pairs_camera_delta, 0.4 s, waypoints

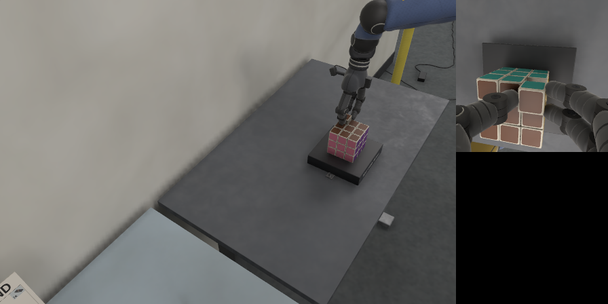R 395 -121 1314, -3 80 60, 62 -46 63, 29, tips 0 -26 176, 15 25 178, -15 25 178. Base. Camera 1013, -8 -71 -70

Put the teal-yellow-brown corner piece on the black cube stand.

position x=+0 y=+4 z=+1 rotation rx=-2.9 ry=-1.3 rz=+1.7 grip=+5 thumb thumb_x=+0 thumb_y=-3 thumb_z=+0 index index_x=+0 index_y=+2 index_z=+0 middle middle_x=+0 middle_y=+2 middle_z=+0
